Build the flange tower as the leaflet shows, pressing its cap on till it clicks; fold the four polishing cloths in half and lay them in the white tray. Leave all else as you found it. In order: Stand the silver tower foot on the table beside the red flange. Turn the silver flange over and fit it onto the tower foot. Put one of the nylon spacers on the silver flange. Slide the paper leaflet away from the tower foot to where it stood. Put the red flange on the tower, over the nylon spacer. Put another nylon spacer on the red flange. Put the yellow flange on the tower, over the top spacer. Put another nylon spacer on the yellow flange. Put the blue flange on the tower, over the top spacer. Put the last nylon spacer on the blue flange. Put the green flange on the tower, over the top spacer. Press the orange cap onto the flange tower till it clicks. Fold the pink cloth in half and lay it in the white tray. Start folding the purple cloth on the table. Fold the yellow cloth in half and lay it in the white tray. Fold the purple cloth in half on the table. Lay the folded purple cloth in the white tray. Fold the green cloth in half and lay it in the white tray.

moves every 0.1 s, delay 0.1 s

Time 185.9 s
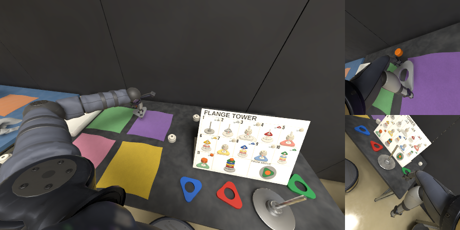C542 R634595218500600500484500599096t515488623i524605624m506606625r490540569l479538563e590535135 L447625401500600500532500405088t515504625i524402626m506402626r490457556l478458551e396562322 E530542

R494497505500500502500r500500498 L501497497499500498500
R487494511500501504500r500500498l500500499 L502495494498499496500
R480491518500501505500r500500498 L503493492497499495500
R475488522500501507500 L504492490496499494500
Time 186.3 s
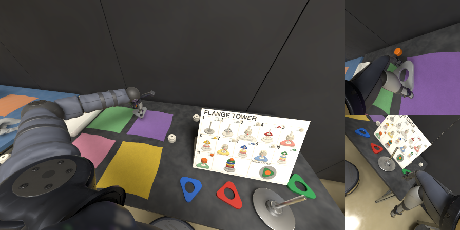C542 R631594220497600500485500599096t515488623i524605624m506606625r490540568l479539560e591534136 L447625400503600498533497406088t515504625i524402626m506402626r490457556l478458551e396562322 E530542

R473487524500501508500 L503492489496499493500
R473487525501502508500 L504492489496498493500
R474487524501502507500 L504492489496498493500
R474488524500501507500 L504492488496499493500
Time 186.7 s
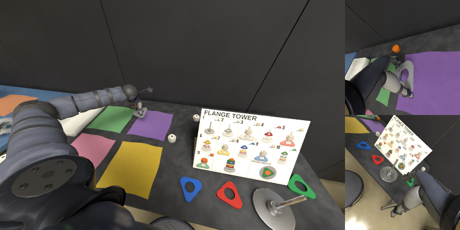C542 R619589231486599500487498599096t515488623i524605624m506606625r490540566l479539560e594533138 L449622395513599492534488407088t515504625i524402626m506402626r490457556l478458551e393560319 E530542

R473488524500501508500 L504492488495499493500t501471502m499516500
R473488524501502508500 L504492489495499493500
R474488524501502508500 L504492490496498493500
R474487524501501508500 L504493489496498493500
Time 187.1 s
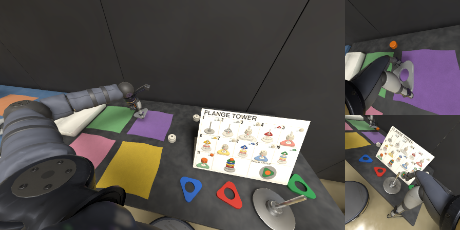C542 R607583242475597501489496599096t515488623i524605624m506606625r490540566l479539560e600534142 L451619390523596485534478409088t515504625i524402626m506402626r490457556l478458551e391558317 E530542

R473487524501501508500 L504493488496499493500
R473488524500502508500 L503493489496499493500
R473488524500502507500 L504492489495499493500
R474488524501502507500 L504492489495499493500
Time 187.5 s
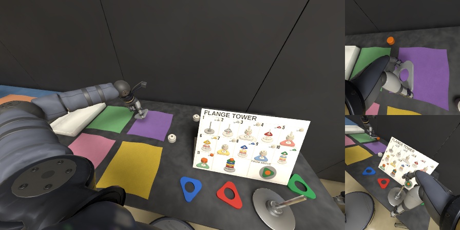C542 R595578253464593502492495600096t515488623i524605624m506606625r490540566l479539560e608537149 L453616385534592480533469411088t515505625i524402626m506402626r490457556l478458551e388557314 E530542

R473488524501501508500 L504492489496498493500
R472490524501501508500 L504493488496498493500
R472493523501502508500 L503493488496499493500
R470496522500502509500 L504493489495499493500
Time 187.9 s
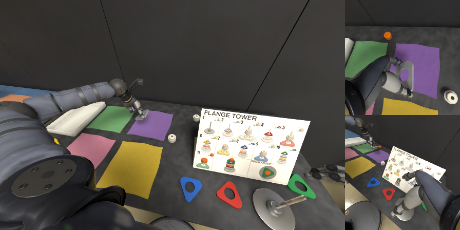C542 R583572264454589503494493600096t515488623i524605624m506606625r490540566l479539560e619545160 L456613380544586475532459414088t515504625i524402626m506402626r490457556l478458551e386555311 E530542

R469499521500502509500 L504493489495499493500
R468502520500502509500 L504493489496498493500
R467502520501502509500 L504493488496498493500
R467501520501502509500 L503493488496499493500
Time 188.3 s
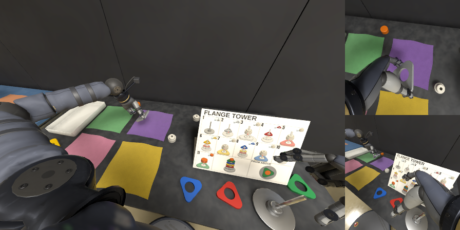C542 R569572273443582504498493600096t515488623i524605624m506606625r490540566l479539560e627560176 L458611374553579470529450418088t515504625i523402626m506402626r490457556l478458551e384553308 E530542

R468502520500502509500 L503494488496499492500
R468502520500502508500 L504494488495499492500
R468502520501502508500 L504494488495499493500
R467502520501502509500 L504494487496499493500
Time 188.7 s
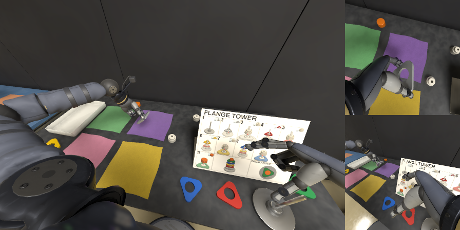C542 R554572283433574506502493600096t515488623i524605624m506606625r490540566l479539560e630571195 L460608369562571466524442422088t515504625i523402626m506402626r490457556l478458551e382552305 E530542

R467503519500502509500 L503494486496498493500
R468502519500502509500 L504494487496498493500t502471502
R468502520501502509500 L504494487495499493500
R468503520501502509500 L504494487495499493500
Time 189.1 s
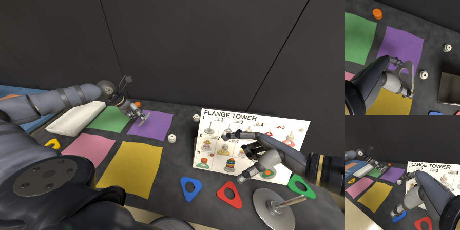C542 R540573292424564509505493600096t515488623i524605624m506606625r490540566l479539560e628580213 L462605364570562464520435427088t515504625i523402626m506402626r490457556l478458551e380550301 E530542

R469504518501502509500 L504494487496499493500
R472505516500503510500 L504494487496499493500
R474507514500503511500 L504494486496499493500
R476510513501503513500 L504495486496498493500
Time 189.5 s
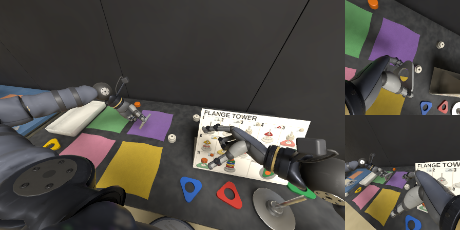C542 R526574300416552511509493599096t515488623i524605624m506606625r490540566l479539560e621590227 L464603358577551461513428432088t515504625i523402626m506402626r490457556l478458551e379548298 E530542

R477510513501503514500 L504495487495498493500
R478511512500503513500 L505494487495499493500
R477511511500503513500 L505494487496499493500
R477511512501503513500 L504494486496499492500
